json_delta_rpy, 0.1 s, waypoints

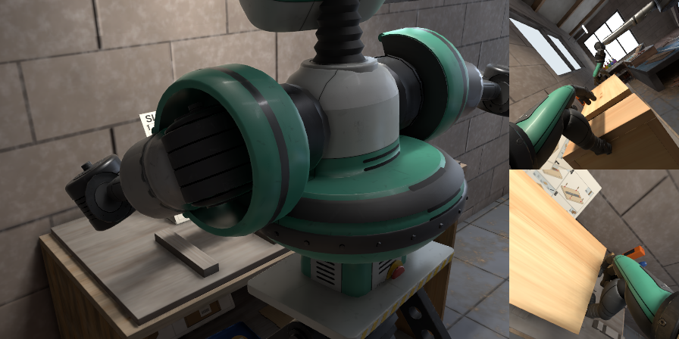R 373 -638 1038, 0 -7 -100, 100 -3 0, 22, tips 17 22 106, 16 73 108, 6 43 74, -10 40 66, -21 40 59. L 404 -267 1073, -3 -60 -80, 3 80 -60, 89, tips 16 10 123, 24 -93 125, 6 -93 125, -10 -40 66, -21 -40 60. Base. Camera -382 553 1454, 66 -64 -38, -70 -71 -3

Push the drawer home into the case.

{"right": {"position": {"x": 1.6, "y": 1.3, "z": -0.6}, "rotation": {"roll": -0.7, "pitch": -0.2, "yaw": 0.3}, "thumb": {"thumb_x": 3.9, "thumb_y": -0.3, "thumb_z": -0.2}, "index": {"index_x": 0.0, "index_y": -1.0, "index_z": 0.0}, "middle": {"middle_x": 0.0, "middle_y": -0.1, "middle_z": -1.3}, "ring": {"ring_x": 0.0, "ring_y": 0.0, "ring_z": 0.1}, "little": {"little_x": -0.4, "little_y": 0.0, "little_z": -0.5}}, "left": {"position": {"x": -3.6, "y": -30.1, "z": -1.4}, "rotation": {"roll": 1.3, "pitch": -0.2, "yaw": -0.3}, "grip": 0.77, "thumb": {"thumb_x": -1.1, "thumb_y": -18.4, "thumb_z": 1.6}, "index": {"index_x": -0.1, "index_y": 0.1, "index_z": -0.1}, "middle": {"middle_x": -0.1, "middle_y": 0.1, "middle_z": 0.0}, "ring": {"ring_x": -0.1, "ring_y": -0.1, "ring_z": -0.6}, "little": {"little_x": -0.5, "little_y": -0.1, "little_z": -0.3}}, "base": {"forward": 0.2, "left": 0.4, "turn_left": 0.0}}
